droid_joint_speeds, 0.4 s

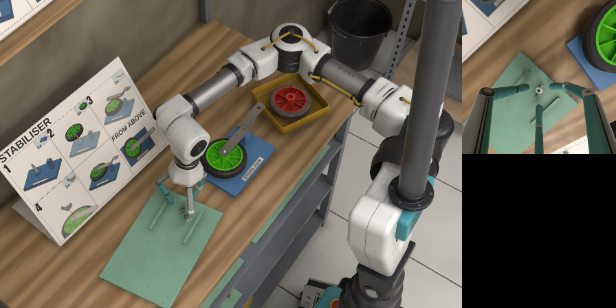R joints 100 13 -93 88 -92 83 56, 526 112 841, 9 6 -99, -94 -33 -10, 52, tips 0 -31 199, 29 16 199, -29 17 200. Torso joints 252. Camera -55 761 2287, 32 -48 -82, -83 -55 0

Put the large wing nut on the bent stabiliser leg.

[-0.05, -0.05, -0.03, -0.12, 0.03, 0.03, -0.07, 0.78, 0.000, 0.017, 0.000, -0.012, -0.007, 0.000, 0.011, -0.009, 0.000, 0.000]
